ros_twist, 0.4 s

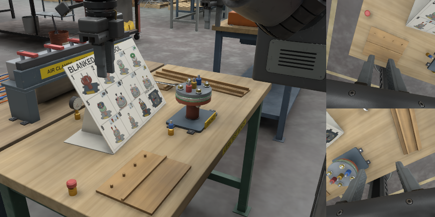R 426 -329 318, 0 0 -100, -27 -96 0, 57. L 425 329 318, 0 0 -100, 16 -99 0, 24. Base. Camera -26 857 541, 45 -79 -42, -87 -50 0

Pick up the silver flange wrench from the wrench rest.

right_twist: {linear: {x: 0.062, y: -0.005, z: -0.054}, angular: {x: 0.00, y: 0.00, z: -0.74}}
right_gripper: {position: 0.034}
left_twist: {linear: {x: 0.000, y: 0.000, z: 0.000}, angular: {x: 0.00, y: 0.00, z: 0.00}}
left_gripper: {position: 0.024}
cmd_vel: {linear: {x: 0.000, y: 0.000}, angular: {z: 0.000}}
